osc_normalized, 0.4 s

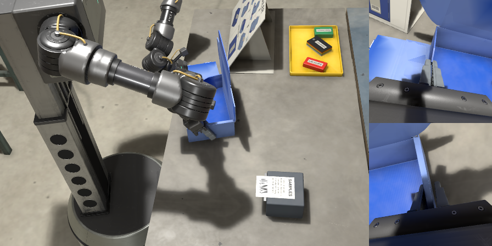R 451 -188 28, 48 -4 -88, 3 -100 7, 21. L 436 57 47, 76 2 -65, 3 -100 0, 2. Base. Camera 422 -1224 1259, -4 67 -75, 99 -6 -11

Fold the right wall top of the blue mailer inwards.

[-0.001, -0.013, -0.040, -0.097, -0.010, -0.006, 0.63, 0.000, 0.000, 0.000, 0.000, 0.000, 0.000, 1.00, 0.000, 0.000, 0.000]
